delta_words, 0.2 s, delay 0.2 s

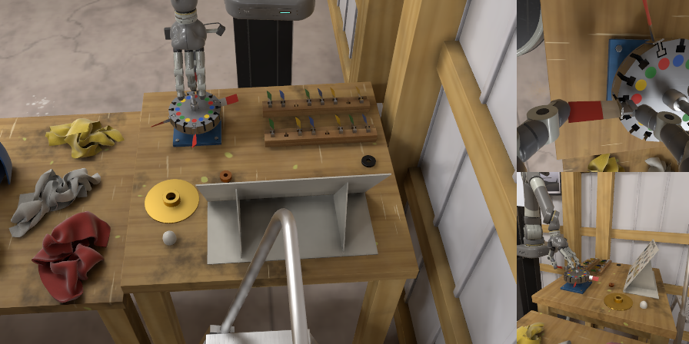R -217 1097 1265, 1 98 -18, 2 -18 -98, 68, tips 0 -47 176, 30 95 176, 0 45 178, -30 95 177. Base. Camera 1217, -2 77 63, 100 3 0

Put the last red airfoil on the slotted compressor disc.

R right 1 down 3 tipaway 0 close 15t500513498i500500500m500481497r500500500
